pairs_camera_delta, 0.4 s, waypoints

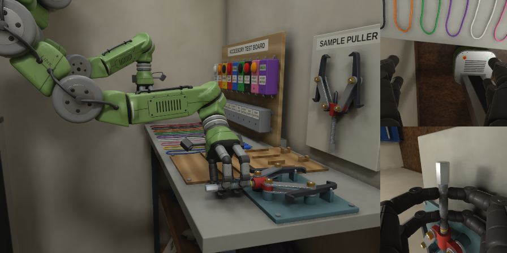R 89 134 590, 18 81 -56, -16 59 79, 6, tips 19 -11 129, 18 11 130, -18 11 129, -18 -11 129. L -186 -78 1200, 1 98 18, 31 17 -94, 126, tips 18 74 147, 18 -74 147, -18 -74 147, -18 74 147. Base. Camera 259, -1 -98 -18

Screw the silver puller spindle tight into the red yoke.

R: position x=-2 y=+2 z=+10 rotation rx=+49.6 ry=-2.2 rz=+12.4 grip=-6 thumb thumb_x=-1 thumb_y=+7 thumb_z=-4 index index_x=+0 index_y=-14 index_z=-9 middle middle_x=+0 middle_y=-12 middle_z=-7 ring ring_x=+0 ring_y=+12 ring_z=-7 | L: position x=+0 y=+0 z=+0 | base forward=+0 left=+0 turn_left=+0.0
